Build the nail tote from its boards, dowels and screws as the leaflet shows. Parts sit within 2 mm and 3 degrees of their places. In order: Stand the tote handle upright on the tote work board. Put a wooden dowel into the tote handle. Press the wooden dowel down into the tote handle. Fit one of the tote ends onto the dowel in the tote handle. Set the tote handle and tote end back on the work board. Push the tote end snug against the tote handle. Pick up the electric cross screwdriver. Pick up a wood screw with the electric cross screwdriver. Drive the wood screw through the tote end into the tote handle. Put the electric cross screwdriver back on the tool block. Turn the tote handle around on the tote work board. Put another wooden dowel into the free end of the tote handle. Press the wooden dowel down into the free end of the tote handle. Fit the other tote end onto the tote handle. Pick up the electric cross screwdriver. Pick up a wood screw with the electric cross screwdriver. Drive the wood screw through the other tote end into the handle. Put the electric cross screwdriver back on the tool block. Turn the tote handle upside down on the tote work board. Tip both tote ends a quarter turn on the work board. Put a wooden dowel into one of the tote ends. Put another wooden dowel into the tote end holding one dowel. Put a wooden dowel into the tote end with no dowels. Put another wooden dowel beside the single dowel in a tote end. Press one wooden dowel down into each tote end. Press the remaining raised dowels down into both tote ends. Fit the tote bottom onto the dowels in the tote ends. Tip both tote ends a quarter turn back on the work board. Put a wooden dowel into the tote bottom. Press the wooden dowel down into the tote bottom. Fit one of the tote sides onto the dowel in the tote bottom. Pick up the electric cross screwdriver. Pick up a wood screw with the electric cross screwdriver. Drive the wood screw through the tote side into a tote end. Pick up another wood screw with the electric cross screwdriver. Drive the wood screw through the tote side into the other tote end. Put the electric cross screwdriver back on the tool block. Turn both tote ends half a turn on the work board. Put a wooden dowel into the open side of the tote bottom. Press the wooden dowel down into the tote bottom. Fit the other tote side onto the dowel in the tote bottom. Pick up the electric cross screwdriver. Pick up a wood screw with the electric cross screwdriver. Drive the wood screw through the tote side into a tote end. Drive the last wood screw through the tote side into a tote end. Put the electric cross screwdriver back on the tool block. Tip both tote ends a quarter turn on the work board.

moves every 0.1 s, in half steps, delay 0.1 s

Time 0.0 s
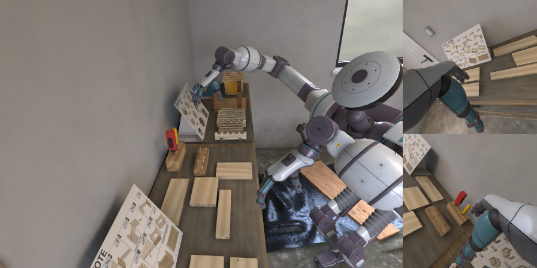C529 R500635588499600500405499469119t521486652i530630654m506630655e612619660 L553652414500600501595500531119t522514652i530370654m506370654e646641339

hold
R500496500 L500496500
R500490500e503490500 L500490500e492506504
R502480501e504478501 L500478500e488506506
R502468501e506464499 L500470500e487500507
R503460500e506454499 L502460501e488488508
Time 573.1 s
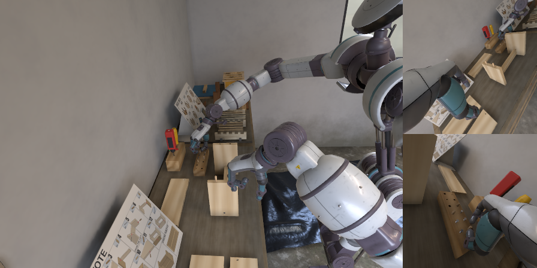C529 R479704566488599491422485440007t524538634i526578636m509554592e602615632 L524639406500600500584500446041t522484654i522400655m509446593e619644329

R500506500
R498504499
R498506499
hold
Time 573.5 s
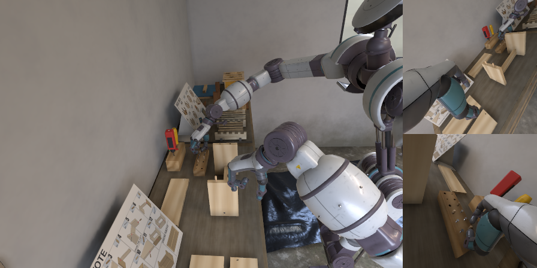C529 R479704566488599491422485440007t524538633i526578636m509554592e602615632 L524639406500600500584500446041t522484654i522400655m509446593e619644329

hold
hold
R500504500499498502500t500503501i500496500
Rt500504501i501495500
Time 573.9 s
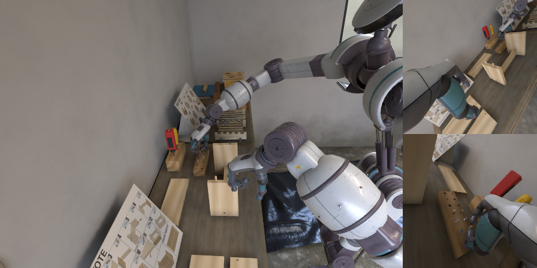C529 R479704566488599491422485440007t524539633i526578636m509554592e602616631 L524640406500600500584500446041t522484654i522400655m509446593e619644329

Ri501495500
Rt500503501i501495500
Rt500502500i500495500
Rt500502500i500495500
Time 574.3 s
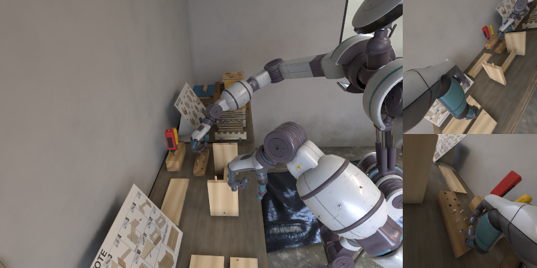C529 R479704566487599490422484439000t524543633i527572636m509554592e602616631 L524639406500600500584500446041t522484654i522400655m509446593e619644329

Rt500503500i500495500
Rt500499500i500499499
Rt501501499i501498498m500500498
Rt501502499m500499496
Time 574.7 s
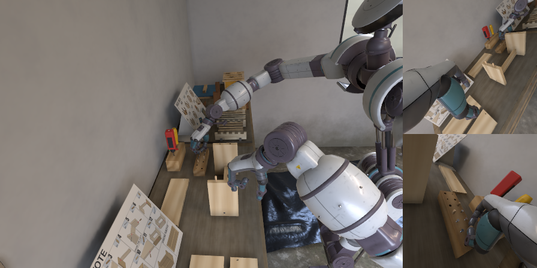C529 R479704566487599490422484439000t524544633i527569636m509554592e602616631 L524639406500600500584500446041t522484654i522400655m509446593e619644329

Rt501503499i501496498
Rm500500496
Rm500500496
Ri500497499m500500496
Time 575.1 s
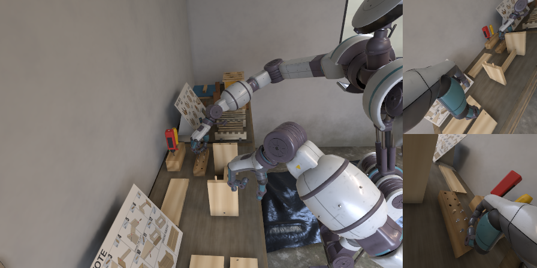C529 R479705566487599490422484439000t524545632i528568635m509554588e602616631 L524639406500600500584500446041t522484654i522400655m509446593e619644329

Rm500500496
Rm500500497
hold
Rm500501498
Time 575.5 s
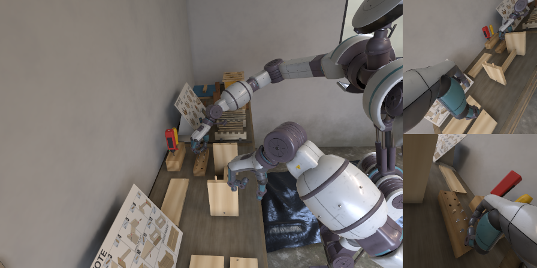C529 R479705566487599490422484439000t524545632i527568635m509554583e602616631 L524639406500600500584500446041t522484654i522400655m509446593e619644329

hold
R500500500
R500498500
R500494500
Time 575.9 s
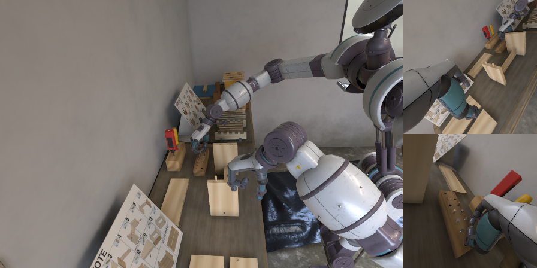C529 R479705566487599490422484439000t524545632i527568635m509555581e602616631 L524639406500600500584500446041t522484654i522400655m509446593e619644329

R500488500
R500480500
R500472500
R500466500
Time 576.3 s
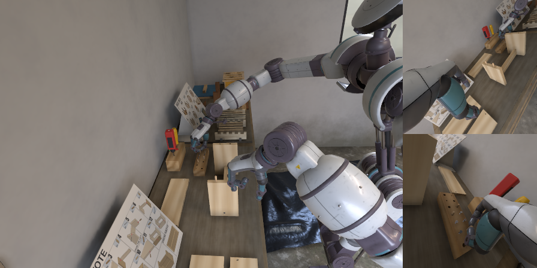C529 R479702566487599490422484439000t524544632i527568635m509555581e602615632 L524639406500600500584500446041t522484654i522400655m509446593e618644329

R504454495500498500500
R508440486500494500500
R517424473500488500500e506466512
R527418460501480498500e504464511
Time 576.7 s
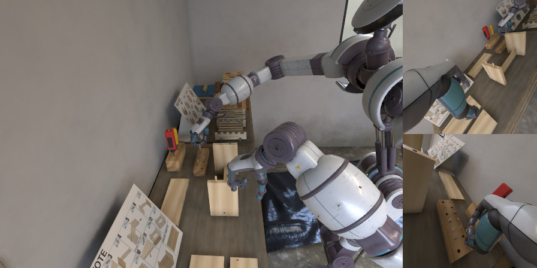C529 R480691564487599490424484437000t524544632i527568635m509555581e604612634 L524639406500600500584500446041t522484654i522400655m509446593e619644329

R534412448501476498500e501468508
R536412442498472499500e501474506
R540412437498470499500
R540414435498470499500
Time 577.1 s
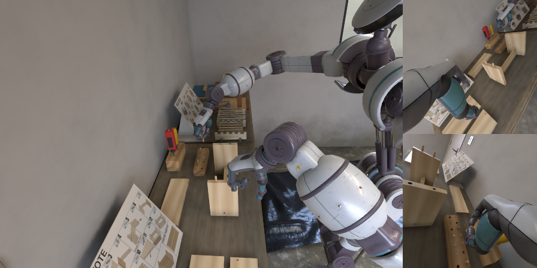C529 R486676555488599489433484427000t524544632i527568635m509555581e605605636 L524640406500600500584500446041t522484654i522400655m509446593e619644329

R546426427500470497500
R550440419500470497500
R552454416498472499500e479488491
R550468419498474499500e479490488
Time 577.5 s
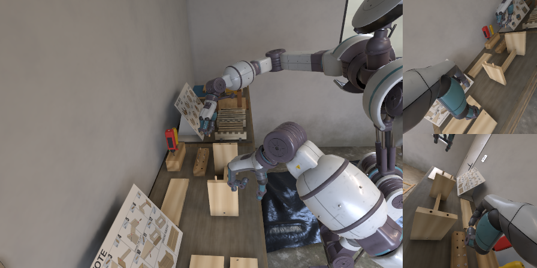C529 R496660539491599487451484414000t524544632i527568635m509555581e603601635 L524639406500600500584500446041t522484654i522400655m509446593e619644329

R540488437498480499500
R527504457498486499500
R513522480
R503522493498496499500
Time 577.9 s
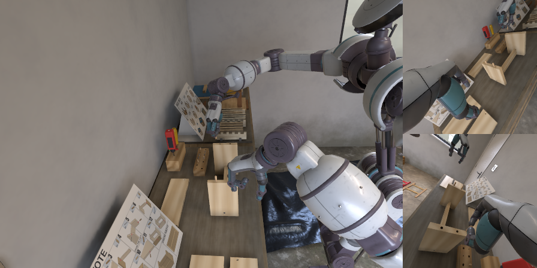C529 R504658528493599486462484409000t524544632i527568635m509555581e600601634 L524640406500600500584500446041t522484654i522400655m509446593e619644329

hold
hold
R501500498
hold
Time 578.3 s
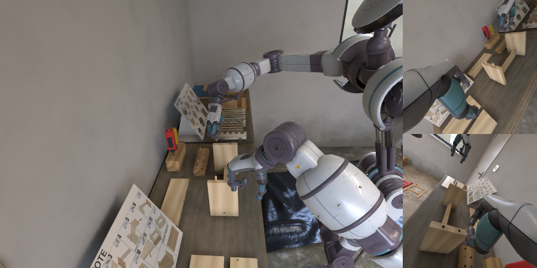C529 R504660527493599485463484408000t524544632i527568635m509555581e599602633 L524639406500600500584500446041t522484654i522400655m509446593e619644329

hold
R507504498
R512506494
R519510492
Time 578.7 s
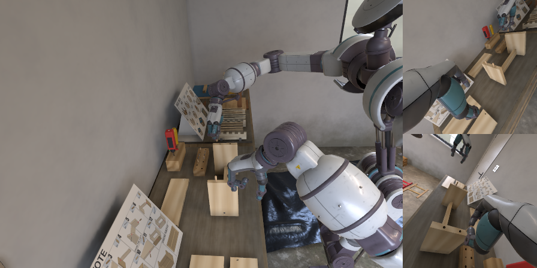C529 R505661527494599485463484408000t524544632i527568635m509555581e599602633 L524639406500600500584500446041t522484654i522400655m509446593e619644329

R519510492
R515510494
R507510498
hold
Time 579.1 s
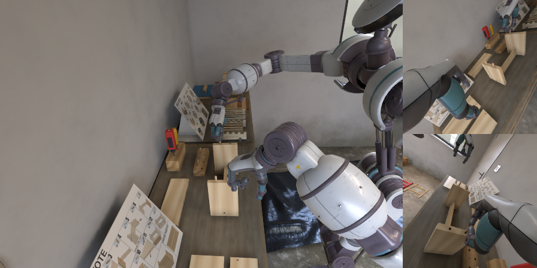C529 R508663525493599485463484408000t524544632i527568635m509555581e601603634 L524639406500600500584500446041t522484654i522400655m509446593e619644329

hold
hold
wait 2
R500502500
R498504499
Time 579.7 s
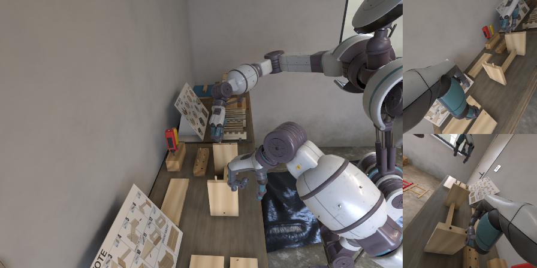C529 R508663525494599485463484408000t524544632i527568635m509555581e601603634 L524639406500600500584500446041t522484654i522400655m509446593e619644329

R500506497
R500506497
hold
R500504500
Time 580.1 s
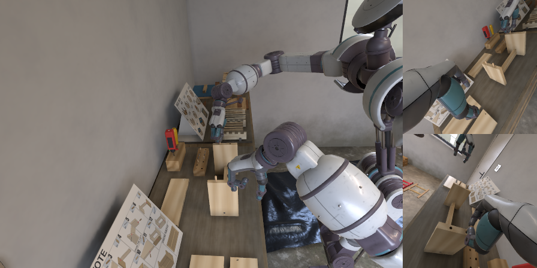C529 R508664525494599485463484408000t524544632i527568635m509555581e601604634 L524640406500600500584500446041t522484654i522400655m509446593e619644329

R500506500
R500508500
R500500500
hold
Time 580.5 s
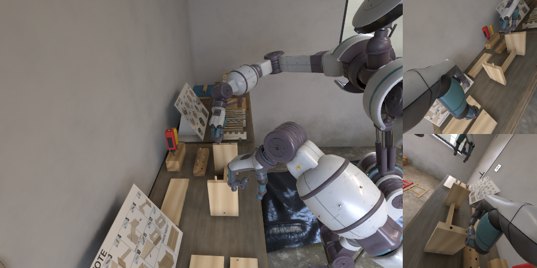C529 R508665525493599485463484408000t524545632i527568635m509555581e601604634 L524639406500600500584500446041t522484654i522400655m509446593e619644329

hold
hold
hold
hold
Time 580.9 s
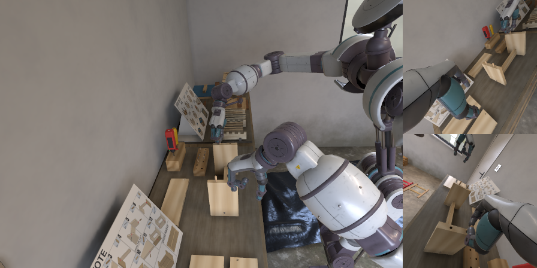C529 R508665525494599485463484408000t524544632i527568635m509555581e601604634 L524640406500600500584500446041t522484654i522400655m509446593e619644329

hold
hold
R499498502
hold
R500498503
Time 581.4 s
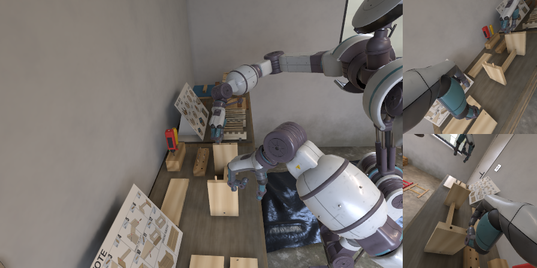C529 R508664525494599485463484408000t524544632i527568635m509555581e601604634 L524639406500600500584500446041t522484654i522400655m509446593e619644329

R500500503
hold
hold
hold
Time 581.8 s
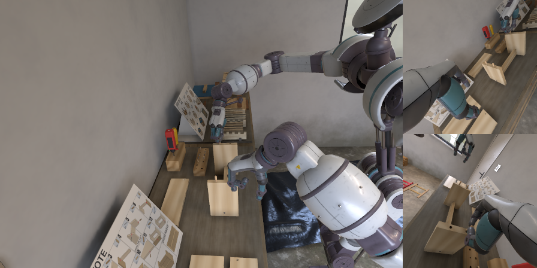C529 R508664526494599485463484408000t524544632i527568635m509555581e601604634 L524639406500600500584500446041t522484654i522400655m509446593e619644329

hold
R500502500
hold
R500504500
R500504500
R500506500
R500504500
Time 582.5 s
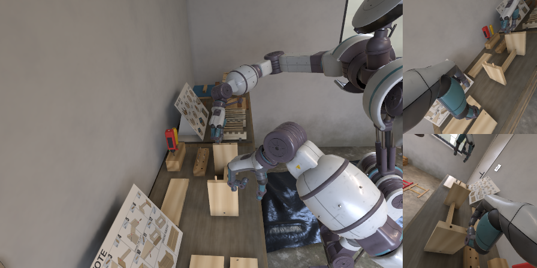C529 R508665526494599485463484408000t524544632i527568635m509555581e601604634 L524639406500600500584500446041t522484654i522400655m509446593e619644329

R500504500
R500500500
hold
hold
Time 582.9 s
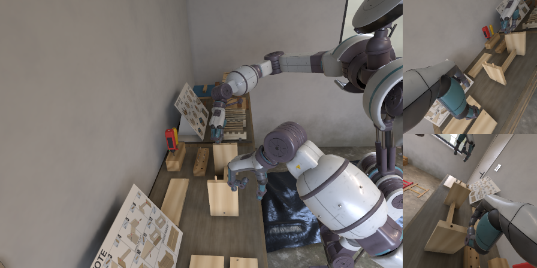C529 R508665526494599485463484408000t524544632i527568635m509555581e601605634 L524639406500600500584500446041t522484654i522400655m509446593e619644329

hold
hold
hold
hold
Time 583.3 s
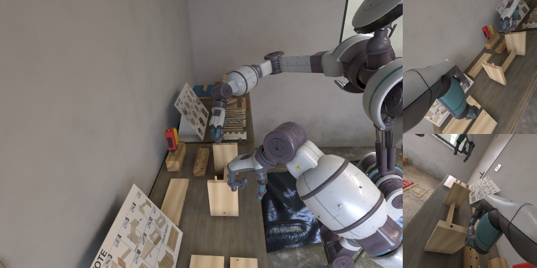C529 R508665526494599485463484408000t524544632i527568635m509555581e601605634 L524639406500600500584500446041t522484654i522400655m509446593e619644329

hold
hold
hold
hold
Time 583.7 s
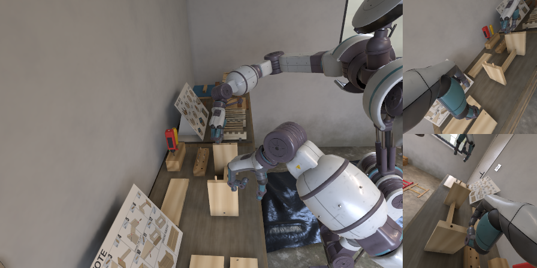C529 R508665526494599485463484408000t524544632i527568635m509555581e601605634 L524639406500600500584500446041t522484654i522400655m509446593e619644329

Rt500501499i500499499
Rt500501500i500499500
Rt500499500i500501500
Rt500499500
